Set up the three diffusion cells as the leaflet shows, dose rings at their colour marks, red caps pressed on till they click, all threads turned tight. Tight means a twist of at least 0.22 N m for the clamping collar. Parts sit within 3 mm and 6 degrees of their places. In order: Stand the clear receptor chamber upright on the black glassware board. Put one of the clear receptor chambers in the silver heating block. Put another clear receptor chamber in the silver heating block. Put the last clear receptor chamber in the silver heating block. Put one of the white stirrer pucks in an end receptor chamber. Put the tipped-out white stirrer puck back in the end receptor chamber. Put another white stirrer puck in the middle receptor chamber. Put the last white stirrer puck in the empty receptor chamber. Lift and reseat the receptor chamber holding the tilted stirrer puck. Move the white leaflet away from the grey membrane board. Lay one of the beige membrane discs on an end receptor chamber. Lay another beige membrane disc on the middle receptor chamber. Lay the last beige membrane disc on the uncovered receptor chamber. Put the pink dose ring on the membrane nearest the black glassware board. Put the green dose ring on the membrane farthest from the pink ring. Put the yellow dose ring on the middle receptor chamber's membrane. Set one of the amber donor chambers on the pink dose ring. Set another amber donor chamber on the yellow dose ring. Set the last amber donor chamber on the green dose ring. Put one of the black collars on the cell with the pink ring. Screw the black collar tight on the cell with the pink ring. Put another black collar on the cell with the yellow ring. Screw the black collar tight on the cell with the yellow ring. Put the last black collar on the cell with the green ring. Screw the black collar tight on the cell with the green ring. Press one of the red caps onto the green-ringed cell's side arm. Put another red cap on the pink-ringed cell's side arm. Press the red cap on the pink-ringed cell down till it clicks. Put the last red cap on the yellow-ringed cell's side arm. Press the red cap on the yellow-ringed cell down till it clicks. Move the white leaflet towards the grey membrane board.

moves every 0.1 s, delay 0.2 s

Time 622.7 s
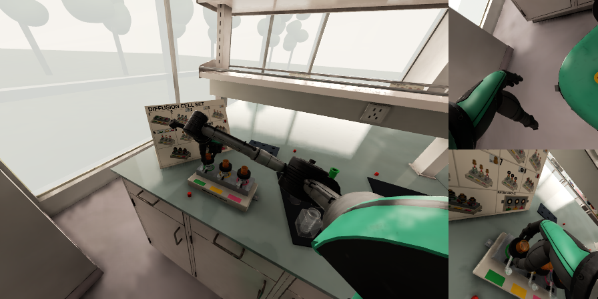C533 R493592379501600500526500597049t514513625i524578625m506576625r490542556l478542551e563563322 L424728205493598481546486412096t515512623i521394624m504394625r487393622l472396602e462602165 E468528

R500499498499442501500i500503500m500503500
R499499498499441501500m500503500r500499502l500499501
R500499500500442501500t500501500r500499504l500498503e519490496
R500500500500443502500l501498506
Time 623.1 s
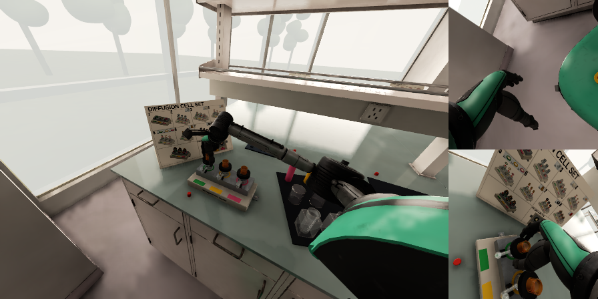C533 R492592378502600499456501590054t514511625i524581625m506580625r490542556l478542551e575561319 L424728205493598481546486412096t515512623i521394624m504394625r487393622l472396602e461602165 E468528

R501500500500444502500r500499506l500499504
R500499501500444502500r500499505l500500502
R500499500500444501500r500499505l500500502
R499499500499443500500r500500502
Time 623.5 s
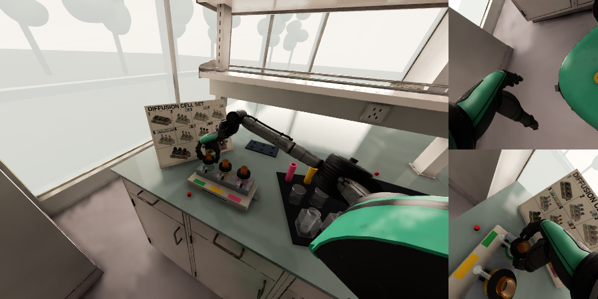C533 R493592378501600500405501530054t514512625i524581625m506581625r490540562l478540556e578559318 L424728204493598481546486412096t515512623i521394624m504394625r487393622l472396602e461602165 E468528

R500499500500443500500r500500501
R500499499500446500500r500500501l501500501
R500499499500453500500
R500499499499471499500
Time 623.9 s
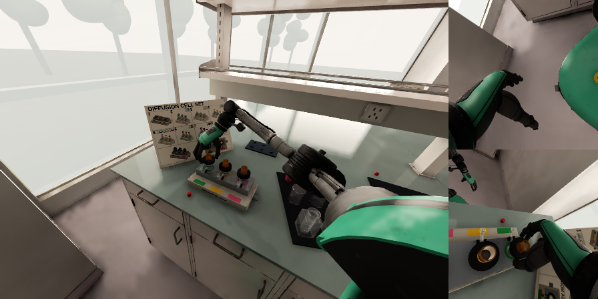C533 R493592378500600501417500445054t515512625i524581625m506581625r490540566l478540558e554554325 L424728204493598481546486412096t515512623i521394624m504394625r487393622l472396602e461602165 E468528

Rl500499501
R501500499500498499500
R501500500
hold
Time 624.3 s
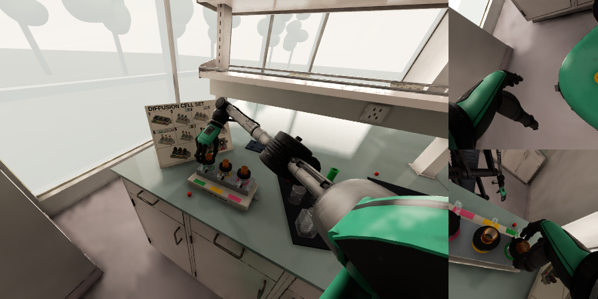C533 R493591378500600500434500425054t515512625i524581625m506581625r490540566l479539559e544549327 L424728204493598481546486412096t515512623i521394624m504394625r487393622l472396602e462602165 E468528

hold
R500500500500501499500t500503500i500497500m500496500
R500500500500505499500t500505500i500495500m500495500
R500500500501523500500i500495500m500495500
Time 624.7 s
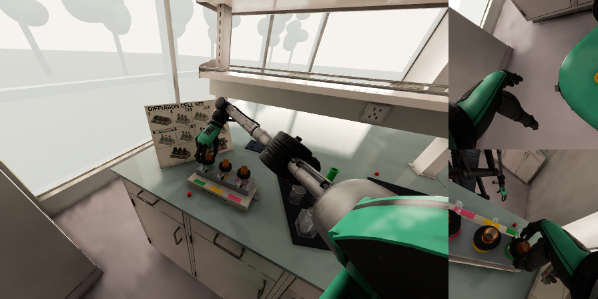C533 R493592378500600500434500425053t515513625i524580625m506580625r490540566l479539559e544549326 L424728204493598481546486412096t515512623i521394624m504394625r487393622l472396602e461602165 E468528

R500500500501541500500t501500500i500495500m500496500e557524494
R501500499500553501500t501509499m500497499r500500499
R501500499499557501500t502520497i499492499m500493498r500500497l501501498
R500499500500558501500t503529493i498488497m500489496
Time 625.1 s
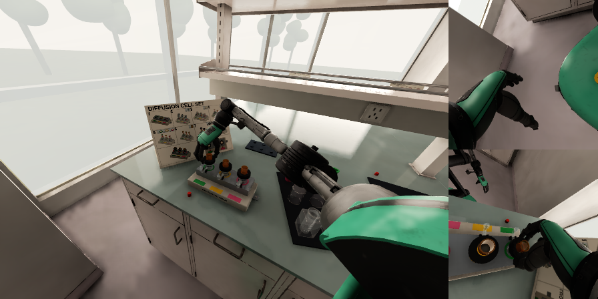C533 R493591378502600501410502456047t514514625i524576626m506576626r490540566l479539559e555554325 L424727204493598481546486412096t515512623i521394624m504394625r487393622l472396602e461601165 E468528

R499499500500557501500i498487497m500488496r500500497l501500497
R499500499501556501500t504527493i498485497m500486496r500500497l500500498
R499500499501555501500t504526494r500500497l500500498e515505491
R499499500501556501500r500500497l500500498
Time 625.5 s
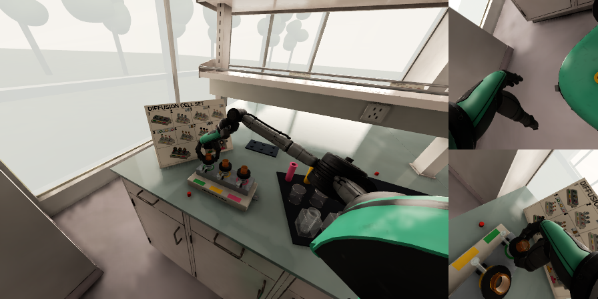C533 R493592378502600500410502544044t514517624i524577625m506575625r490540562l479539556e579558318 L424727204493598481546486412096t515512623i521394624m504394625r487393622l472396602e461601165 E468528

R499499501500557501500t503525495i499486498m499488497r500500497l500501498
R499500501500558500500t502523495i499488498m500489497l500501498
R499500501501559499500t502521496m500490498r500501498l500501498e464507510
R500500501501559499500t502520496i499490498m500491498r500501498l500501498
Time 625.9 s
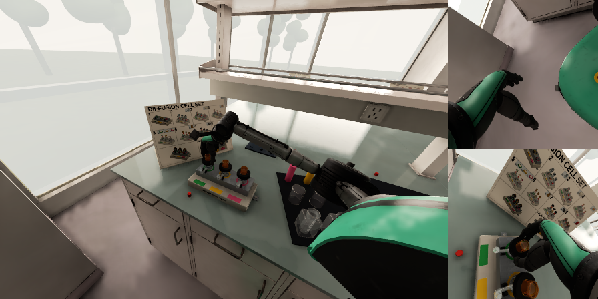C533 R493592379500600499470501595044t514517624i524576625m506575625r490540559l478540553e575562318 L424728205493598481546486412096t515512623i521394624m504394625r487393622l472396602e461602165 E468528

R500499502501559499500t503519497m500492498l500501498
R500499501500544499500t503518497r500501499e457502506
R499499500500522498500t504518497i498491499
Rt504519497r499501499
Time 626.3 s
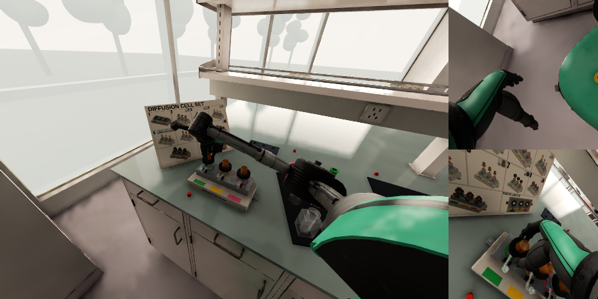C533 R493592379499600500544500590044t514516624i524576625m506575625r490541557l478542551e558565322 L424728205493598481546486412096t515512623i521394624m504394625r487393622l472396602e461602165 E468528

R501499500500501499500t504520497r499501499
hold
Rt501509499i500495499m500496499
R500500501500498500500t499500500i501500500m500501500r501500500
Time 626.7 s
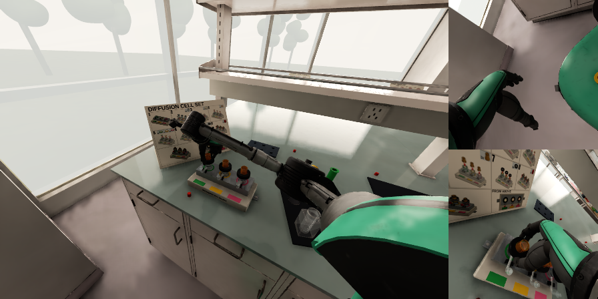C533 R493592379500600500549500587045t515516624i524576626m506575625r490542556l478542551e556564322 L424728205493598481546486412096t515512623i521394624m504394625r487393622l472396602e461602165 E468528

R500500501500484500500t500499500i500501500
R500500500500462500500t500499500i499502500m500502500
R500500499500447500500t500499500i499502500m500502500e548493494
R500500498500442500500t499497500i500503500m500503500
